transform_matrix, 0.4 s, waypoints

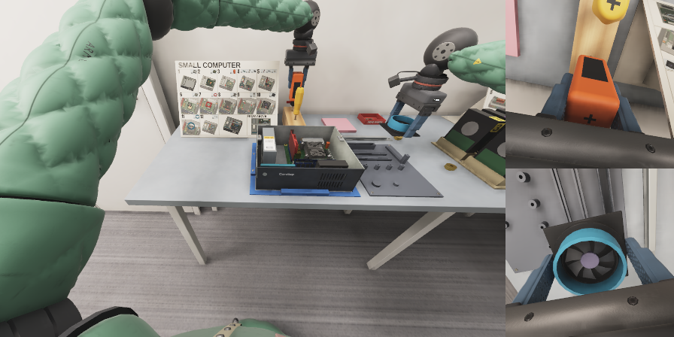R 723 -397 122, 0 0 -100, 99 12 0, 85. L 924 -57 183, 0 -1 -100, -11 99 0, 42. Base. Camera 146 8 394, 74 11 -67, 15 -99 -1
right matrix: -0.124 0.992 -0.002 0.723 0.992 0.124 0.005 -0.397 0.005 -0.001 -1.000 0.122; gripper: 0.085
left matrix: -0.994 -0.112 -0.001 0.924 -0.112 0.994 -0.005 -0.057 0.001 -0.005 -1.000 0.183; gripper: 0.042
base: 0.000 0.000 0.000

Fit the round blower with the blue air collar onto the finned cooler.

right matrix: -0.124 0.992 -0.003 0.699 0.992 0.124 0.012 -0.295 0.012 -0.001 -1.000 0.136; gripper: 0.075
left matrix: -0.994 -0.111 0.001 0.924 -0.111 0.994 -0.003 -0.057 -0.001 -0.003 -1.000 0.180; gripper: 0.074
base: 0.000 0.000 0.001
